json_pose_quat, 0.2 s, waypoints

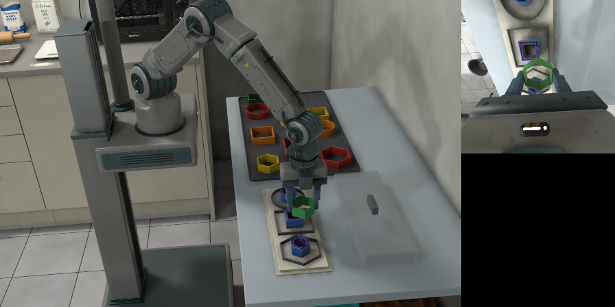R 444 -419 100, -1 0 -100, 100 0 -1, 55. Base. Camera 255 -1524 949, 1 85 -52, 100 -5 -6
{"arm": {"position": [0.444, -0.419, 0.100], "rotation": [0.001, -0.706, -0.708, 0.003], "gripper": 0.055}, "base": [0.000, 0.000, 0.000]}

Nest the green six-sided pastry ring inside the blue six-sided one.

{"arm": {"position": [0.432, -0.472, 0.093], "rotation": [0.000, -0.707, -0.707, 0.003], "gripper": 0.052}}
